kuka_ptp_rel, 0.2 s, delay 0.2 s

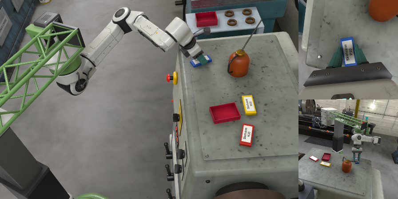R joints 10 107 75 108 97 94 -78, 659 -487 21, 36 -31 -88, -65 -76 0, 39. Torso joints 595. Camera -293 -859 943, 53 39 -75, 48 -87 -11

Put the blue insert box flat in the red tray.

PTP_REL {A1 2.55, A2 1.26, A3 -1.80, A4 -2.75, A5 -1.24, A6 2.08, A7 0.94}
GRIP(34.4)
